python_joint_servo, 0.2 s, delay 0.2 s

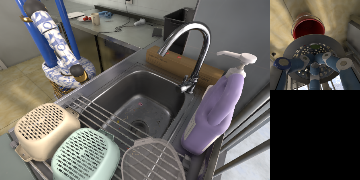R joints 43 23 30 131 9 11 -68, 469 -61 572, 34 14 -93, 68 65 34, 1, tips 0 -9 145, 7 3 145, -8 4 145. Torso joints 212. Base. Camera 1000 -368 1234, -43 57 -70, 79 61 2
arm.servo_j([0.755, 0.409, 0.524, 2.291, 0.162, 0.199, -1.194])
arm.gripper.move(0.001)
arm.move_thumb(0.000, -0.009, 0.145)
arm.move_index(0.007, 0.003, 0.145)
arm.move_middle(-0.008, 0.004, 0.145)
torso.move(0.212)
base.move(0.000, 0.000, 0.000)

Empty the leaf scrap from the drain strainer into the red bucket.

arm.servo_j([0.568, 0.719, 0.374, 2.177, 0.142, -0.153, -1.161])
arm.gripper.move(0.000)
arm.move_thumb(0.000, -0.002, 0.141)
arm.move_index(-0.003, -0.002, 0.139)
arm.move_middle(0.003, -0.002, 0.139)
